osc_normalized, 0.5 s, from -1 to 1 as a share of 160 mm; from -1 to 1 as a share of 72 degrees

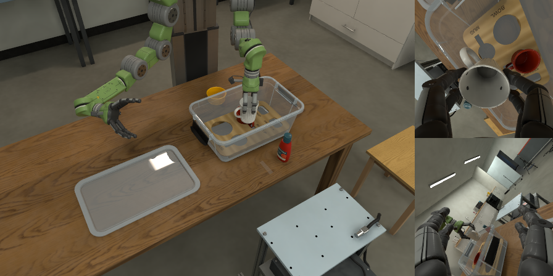R 583 -462 1049, 70 70 14, 50 -34 -79, 124, tips 18 -70 147, 18 70 147, -18 69 147, -18 -70 147. L 605 22 991, 11 -4 -99, -91 40 -11, 61, tips 19 40 146, 18 -37 146, -18 -37 146, -18 41 146. Base. Camera 1581 -502 1939, -65 22 -72, 33 94 0

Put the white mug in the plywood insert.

[0.002, 0.000, -0.001, 0.000, 0.000, 0.000, -0.97, 0.000, 0.000, 0.000, 0.000, 0.000, 0.000, 0.000, 0.000, 0.000, 0.000, 0.000, 0.000, -0.002, -0.163, -0.576, 0.009, 0.017, 0.011, 0.27, 0.000, 0.000, 0.000, 0.000, 0.000, 0.000, 0.000, 0.000, 0.000, 0.000, 0.000, 0.000, 0.000, 0.000, 0.000]
